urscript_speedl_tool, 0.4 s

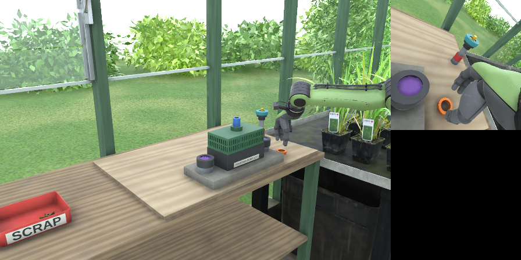R 321 419 1164, 0 100 0, -7 0 100, 45, tips 15 17 124, 24 76 126, 6 77 126, -10 40 66. Base. Camera 486, -1 31 95, 100 2 0

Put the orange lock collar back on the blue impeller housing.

speedl(in_tool([0.001, -0.003, 0.031, 0.00, 0.00, -0.14]), a=5)
rq_move(136)
set_thumb([0.000, 0.000, 0.000])
set_index([0.000, 0.000, 0.000])
set_middle([0.000, 0.000, 0.000])
set_ring([0.000, 0.000, 0.000])
set_base([0.000, 0.000, 0.000])
